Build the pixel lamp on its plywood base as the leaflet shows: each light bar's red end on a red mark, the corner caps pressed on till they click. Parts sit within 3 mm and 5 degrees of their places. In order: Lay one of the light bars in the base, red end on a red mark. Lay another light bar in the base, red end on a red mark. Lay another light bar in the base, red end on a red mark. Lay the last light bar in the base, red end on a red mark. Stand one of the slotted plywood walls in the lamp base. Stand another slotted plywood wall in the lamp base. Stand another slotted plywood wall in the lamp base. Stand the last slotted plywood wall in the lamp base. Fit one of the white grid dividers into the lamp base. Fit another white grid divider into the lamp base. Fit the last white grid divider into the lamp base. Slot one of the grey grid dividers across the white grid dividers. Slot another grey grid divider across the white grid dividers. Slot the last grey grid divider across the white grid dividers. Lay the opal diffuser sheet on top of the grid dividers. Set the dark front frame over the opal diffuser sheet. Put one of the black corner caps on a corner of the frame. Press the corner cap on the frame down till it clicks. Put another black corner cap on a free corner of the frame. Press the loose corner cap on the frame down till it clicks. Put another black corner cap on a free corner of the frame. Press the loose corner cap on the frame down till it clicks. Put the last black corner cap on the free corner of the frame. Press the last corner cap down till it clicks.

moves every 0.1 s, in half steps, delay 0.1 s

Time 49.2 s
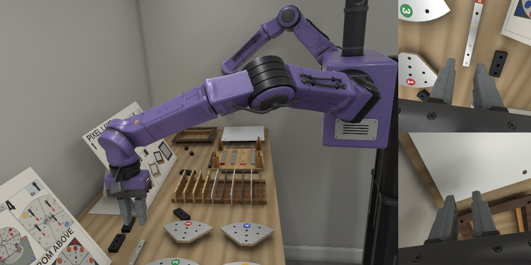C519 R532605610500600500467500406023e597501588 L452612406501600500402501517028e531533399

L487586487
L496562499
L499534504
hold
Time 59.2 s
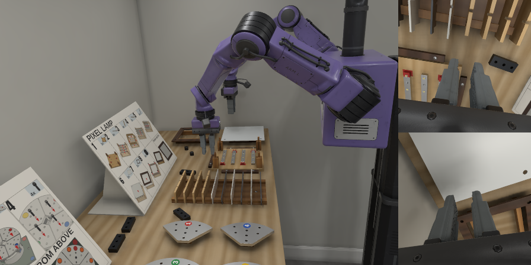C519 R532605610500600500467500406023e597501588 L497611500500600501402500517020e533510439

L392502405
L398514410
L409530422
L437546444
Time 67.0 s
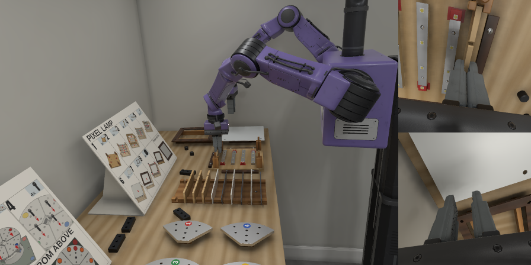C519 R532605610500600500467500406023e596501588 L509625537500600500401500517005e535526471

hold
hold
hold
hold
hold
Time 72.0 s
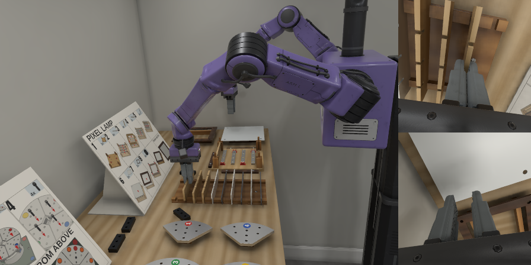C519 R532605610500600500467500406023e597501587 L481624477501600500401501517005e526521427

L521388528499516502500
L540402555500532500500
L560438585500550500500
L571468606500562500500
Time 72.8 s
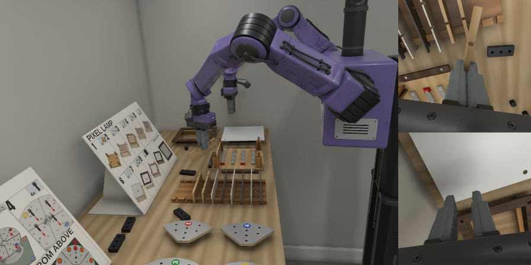C519 R532605610500600500467500406023e596501587 L497604501500600500421500561005e532511433

L584500619501570498500e495524573
L584500619500570500500
L583500621502570501500
L583500621502570501500
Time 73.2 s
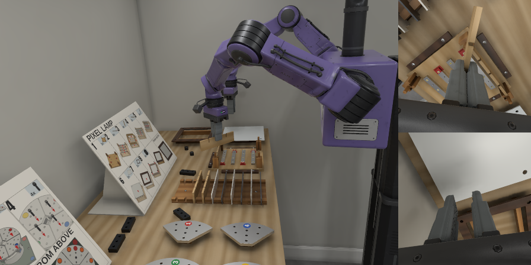C519 R532605610500600500467500406023e597501587 L511604521500600499451501587005e531514446

L583500621503570500500
L582500618501570498500
L579502615501568498500e520546590
L574508606500564500500e523550586
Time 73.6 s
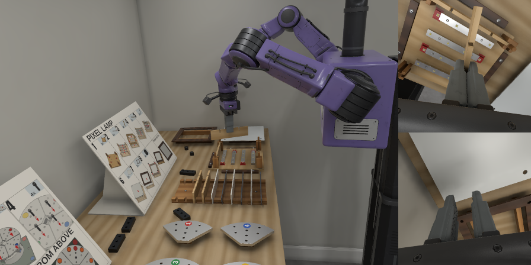C519 R532605610500600500467500406023e597501587 L524604541500600500489500599005e533519461

L556520581502548501500
L534532550502530501500
L515530523
hold
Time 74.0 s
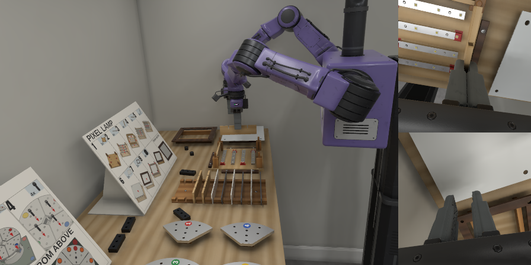C519 R532605610500600500467500406023e597501587 L533608554500600499516501599005e537526473

hold
hold
hold
hold
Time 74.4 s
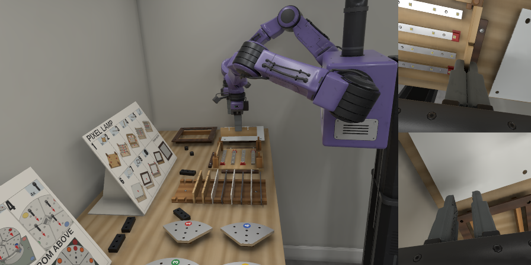C519 R532605610500600500467500406023e597501587 L533609554500600500517500599005e537528475

L500510500
L500522497
L501530498
L501528498
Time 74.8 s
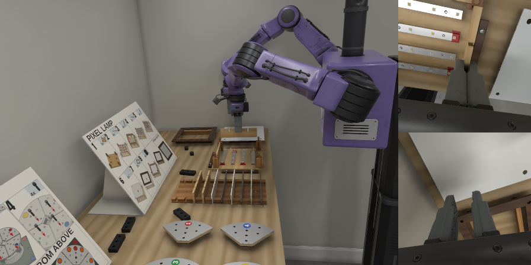C519 R532605610500600500467500406023e597501588 L533611554500600500517500599005e537528475

L500522500
L500516500
L500512500
L500512500
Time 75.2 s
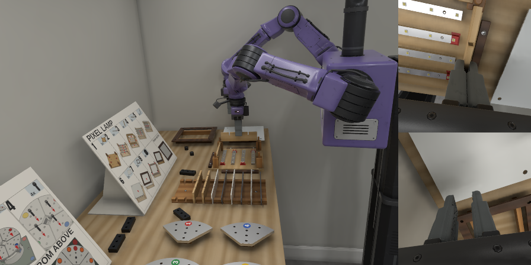C519 R532605610500600500467500406023e597501588 L533615554500600500517500599005e537530476

L500514500
L500516500
hold
hold
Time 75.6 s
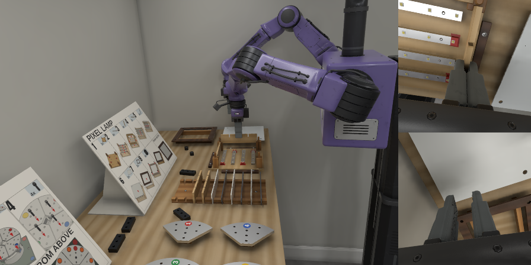C519 R532605610500600500467500406023e597501587 L533617554500600500517500599005e537531476

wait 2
L501508498
L501516498
L500526500
L500530500
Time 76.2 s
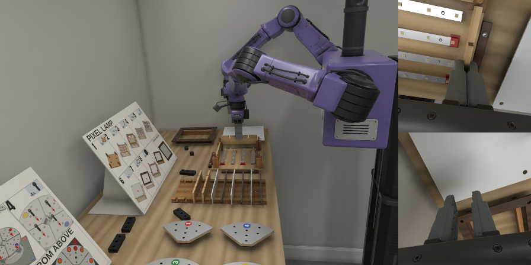C519 R532605610500600500467500406023e597501587 L533619554500600500517500599005e536532476

L500530500
L500528500
L500520500
L500514500
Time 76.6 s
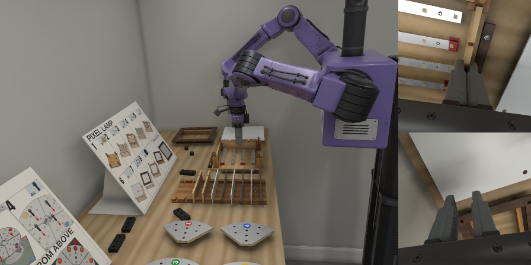C519 R532605610500600500467500406023e597501587 L533624554500600500517500599005e536535477

hold
hold
hold
hold
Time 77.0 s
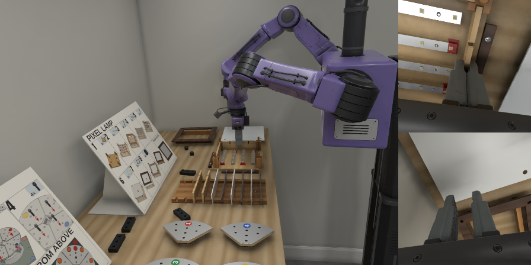C519 R532605610500600500467500406023e597501587 L533626554500600500517500599005e536536478

L500500500500500500510
hold
hold
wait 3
L500480500
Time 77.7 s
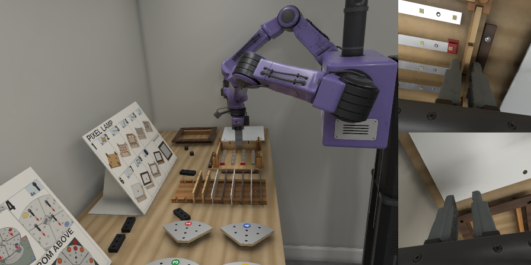C519 R532605610500600500467500406023e597501588 L533626554500600500517500599015e536536478

L498460496
L493430487500494500500e493460474
L483416471500484500505
L467428442500466500500
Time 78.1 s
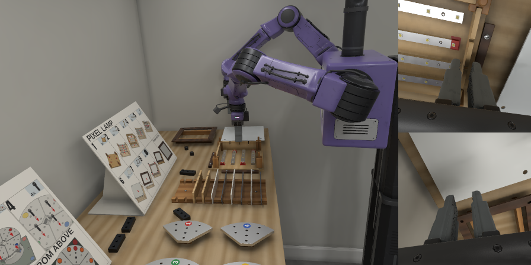C519 R532605610500600500467500406023e597501588 L533621554500600500516500599015e536533476

L449454413500450500500
L439480391498438499500
L432492381498434499500e476454406
L430498379498432499500e480462407
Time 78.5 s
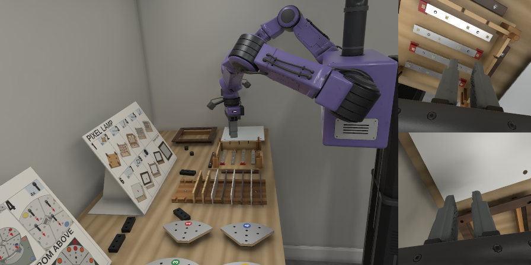C519 R532605610500600500467500406023e596501588 L525611540500600500488500599020e533522465

L432500381500432500500
L432502381500430500500
L432500381498430499500
L432500381498432499500
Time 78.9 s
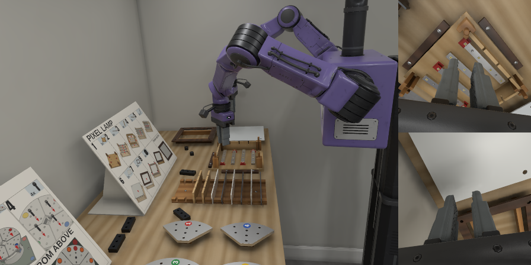C519 R532605610500600500467500406023e597501588 L514611520500600501451499587020e531516450

L432500381498432499500e503480420
L432500384500432500500e504484421
L432500384500432500500e506488425
L433500382498432499500e508488432
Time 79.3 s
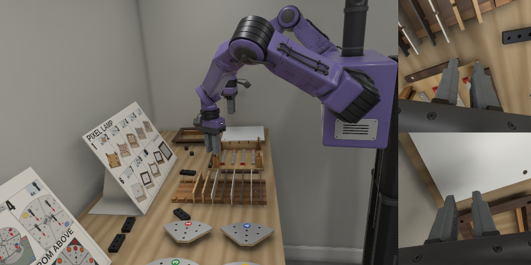C519 R532605610500600500467500406023e597501588 L504611503500600501425500566020e531512436

L433502382497434500500e509492438
L439516394497438500500
L448534409499448502500
L464546440500464500500
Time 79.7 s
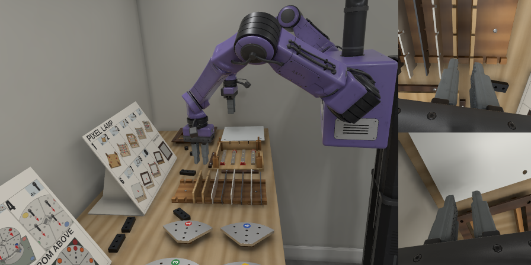C519 R532605610500600500467500406023e597501588 L492612482500600500404500529020e532511425

L479548465
L493536487
hold
L500506500499500502500
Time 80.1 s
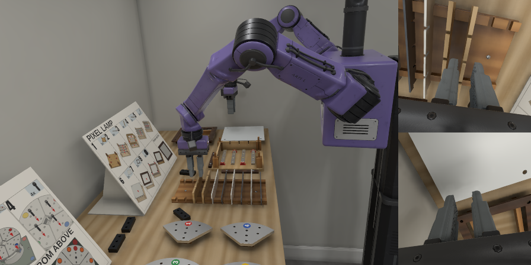C519 R532605610500600500467500406023e597501588 L488619476501600501401500517020e531514423

L502500501
hold
hold
L500516500
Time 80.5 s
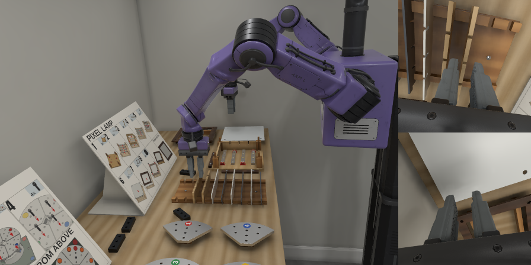C519 R532605610500600500467500406023e596501588 L488619476500600500401500517020e530514424

L502534501
L502546501
L500544500
L499530502
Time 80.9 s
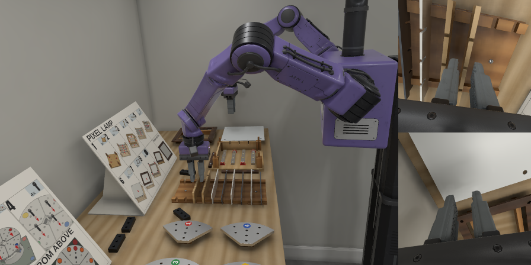C519 R532605610500600500467500406023e596501588 L489624476500600500401500517020e529516425

hold
L500504500
hold
L501500498500500500480
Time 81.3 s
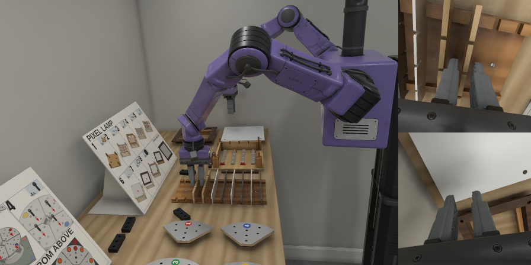C519 R532605610500600500467500406023e596501588 L488627476500600500401500517020e528518426

hold
L500500500
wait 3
L500478500
L500454500
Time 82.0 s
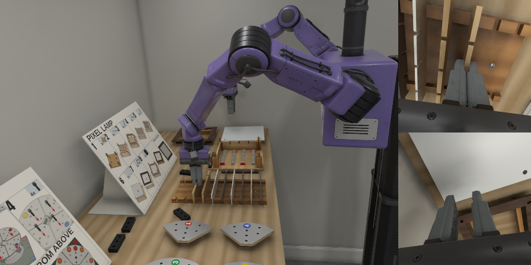C519 R532605610500600500467500406023e596501588 L488627476500600500401500517005e528518426

L500416500e524464473
L505392504500504500500
L525388523500528500500
L549404545500556500500
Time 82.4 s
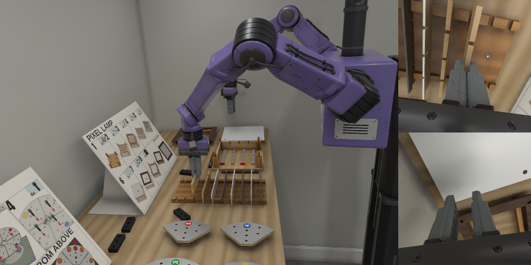C519 R532605610500600500467500406023e596501588 L488619476500600500401500517005e531513423

L573440569498584499500
L586470585498600499500
L594492591498610499500e489510527
L594498594501614498500e483518530
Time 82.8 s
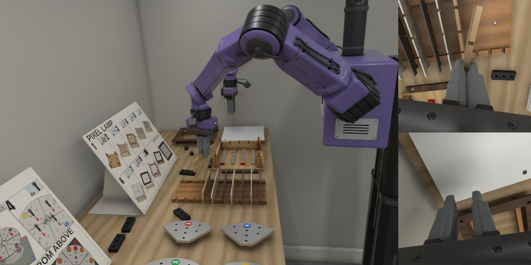C519 R532605610500600500467500406023e596501588 L498604485500600500415500553005e535508423

L595500592501614498500e481522536
L595500592501612498500e481520546
L595502589500610500500e483522553
L589506584501602498500
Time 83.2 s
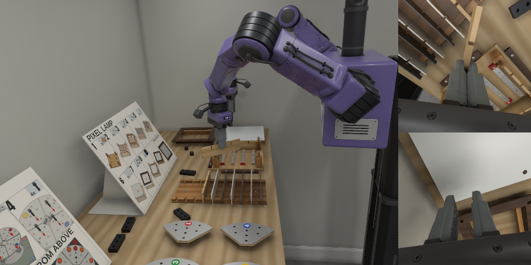C519 R532605610500600500467500406023e597501587 L513604501500600499465501594005e532510429

L567520564503578500500
L541532541503548500500
L519530518503522500500
hold
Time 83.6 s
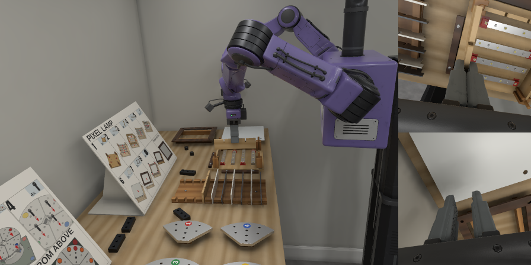C519 R532605610500600500467500406023e597501587 L526607513500600500514500599005e530514437

L502506501500502500500
hold
L500500500
hold
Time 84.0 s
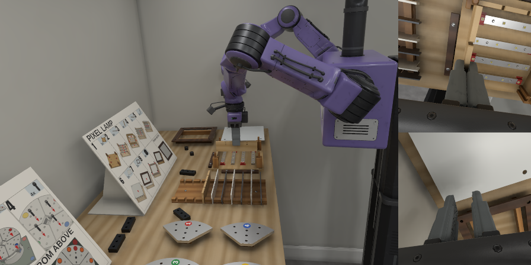C519 R532605610500600500467500406023e597501587 L526609513500600500517500599005e529516439

L500506497
L501518496
L501528496
L501530498501500498500
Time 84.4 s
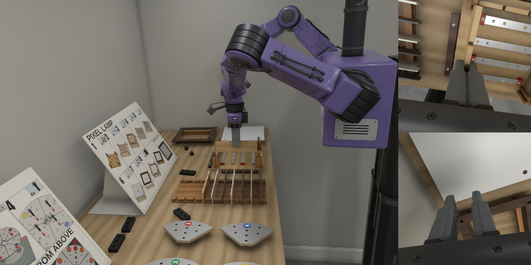C519 R532605610500600500467500406023e597501587 L526610513500600500517500599005e529516439

L500526500
L500518500
L500514500
L500512500
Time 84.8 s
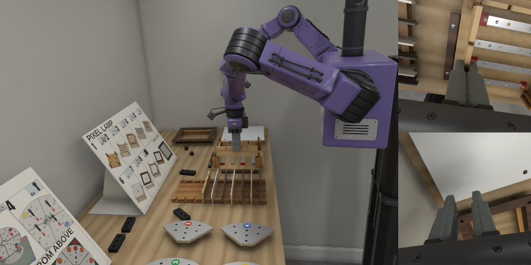C519 R532605610500600500467500406023e597501587 L527614513501600500517500599005e528518440

L500514500
L500514500
L500514500
hold
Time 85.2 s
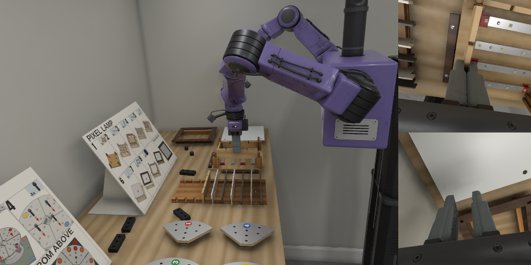C519 R532605610500600500467500406023e597501587 L526617513501600500517499599005e527519440

hold
hold
hold
L501506498
L501516498
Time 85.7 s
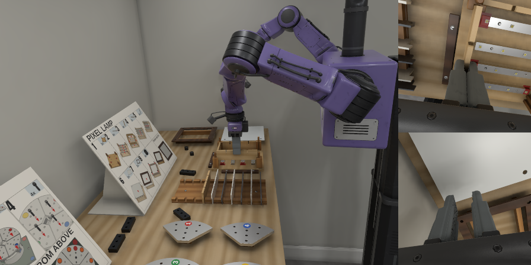C519 R532605610500600500467500406023e597501587 L526618513501600501517499599005e527519441

L501526498
L500532500
L500530500
L500526500
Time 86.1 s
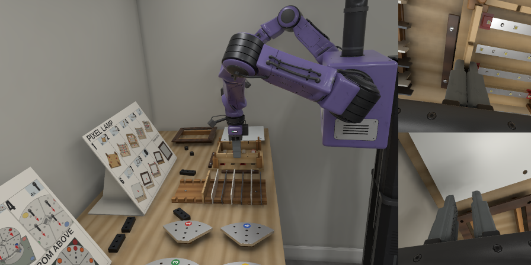C519 R532605610500600500467500406023e597501587 L527622513501600501517499599005e527521442

L500520500e493514505
L500514500e495512503
Le496508502
hold
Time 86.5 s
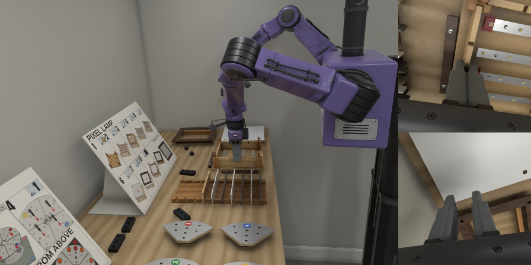C519 R532605610500600500467500406023e597501588 L527625513501600500517500599005e526523443

hold
L500500500500500500510
hold
hold
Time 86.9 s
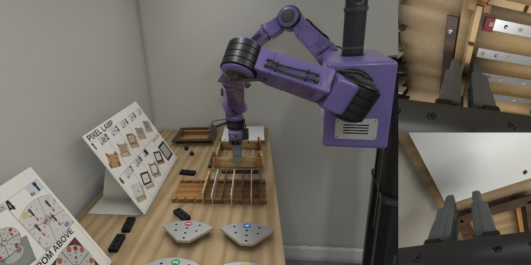C519 R532605610500600500467500406023e596501588 L527625513500600500517499599015e525523443

hold
hold
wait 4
L500482500
L500460497500498500500
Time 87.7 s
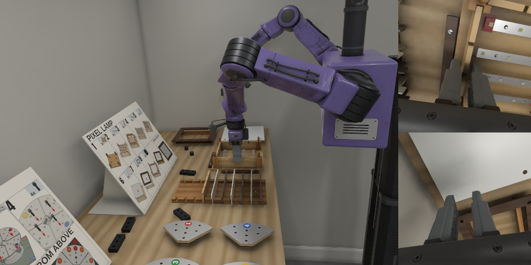C519 R532605610500600500467500406023e596501588 L527625513500600500517499599015e525523443

L490430490500488500500
L482414475498472499505
L462428451498444499500e521454442
L446454430498420499500e520462437
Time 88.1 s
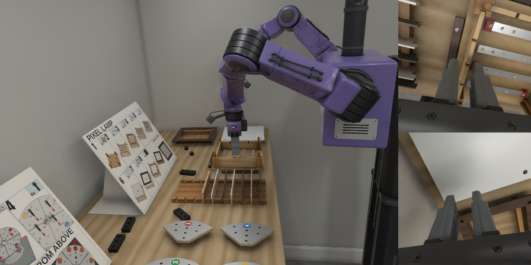C519 R532605610500600500467500406023e596501588 L525615511500600500508500600020e528518439

L434482416500402500500e519470438
L428494411500396500500e520472444
L428498411500394500500e520476449
L426500410497394500500e519480454
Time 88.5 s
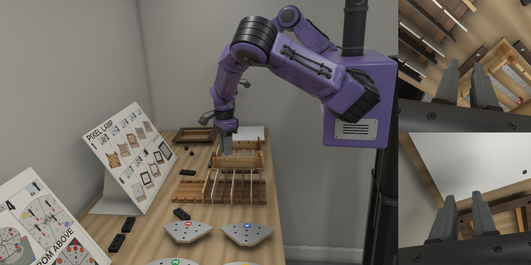C519 R532605610500600500467500406023e597501588 L514611498500600501456499590020e531512429

L428500411497394500500
L428502411497394500500
L433516418499402502500
L442532425499414502500
